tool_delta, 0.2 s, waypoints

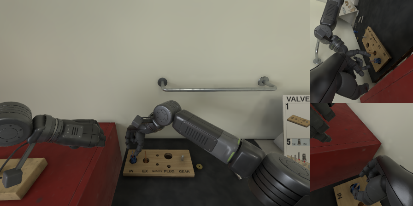R -95 419 397, -25 94 -23, -69 0 73, 20, tips 15 23 124, 15 71 125, 6 43 74, -10 40 66, -21 39 60. L -200 337 340, -4 82 57, -100 0 -6, 9, tips 15 -30 124, 15 -64 126, 7 -44 74, -10 -40 66, -21 -39 60. Base. Head 9 20. Camera 504, -1 48 88, 100 2 0

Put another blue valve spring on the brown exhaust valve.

R495489470499500504499t500500500i500500500m500500500r500500500l499500499 L500500500500500500499t500500500i500500499m500500500r500500500l500500500
